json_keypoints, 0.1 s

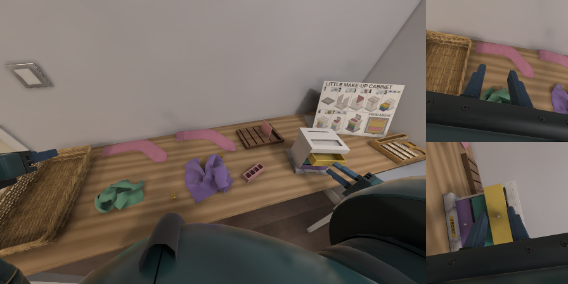R 303 -563 124, 96 27 0, 0 0 100, 34. L 465 355 301, 83 -8 -55, -10 -100 0, 38. Base. Head -15 44. Camera 109 -21 587, 70 -19 -69, -26 -97 0
{"right": {"points": [187.3, -594.7, 124.4, 302.8, -562.6, 97.1, 303.0, -562.7, 150.9]}, "left": {"points": [365.4, 365.1, 367.4, 462.1, 326.5, 301.1, 467.7, 384.0, 300.9]}, "base": [0.0, 0.0, 0.000], "head": [-0.261, 0.768]}

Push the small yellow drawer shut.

{"right": {"points": [185.6, -600.8, 124.0, 301.2, -568.7, 106.5, 301.3, -568.7, 140.9]}, "left": {"points": [365.5, 365.0, 367.4, 462.2, 326.4, 301.2, 467.7, 383.9, 301.0]}, "head": [-0.259, 0.768]}
